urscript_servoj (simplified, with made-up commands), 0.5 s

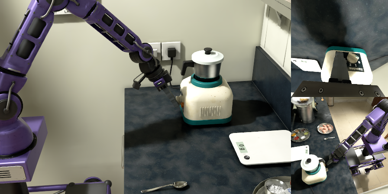R joints -32 31 -12 107 -20 16 41, 580 187 79, 50 0 -87, -1 100 0, 0. Torso joints 88. Camera 435 -931 727, 3 88 -48, 100 -5 -4
servoj([-0.5632, 0.5355, -0.2041, 1.8639, -0.3434, 0.2854, 0.7089])
rq_move(255)
set_torso([0.088])

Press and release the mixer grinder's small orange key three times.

servoj([-0.6517, 0.4279, -0.2612, 1.9779, -0.3677, 0.2905, 0.7570])
rq_move(128)
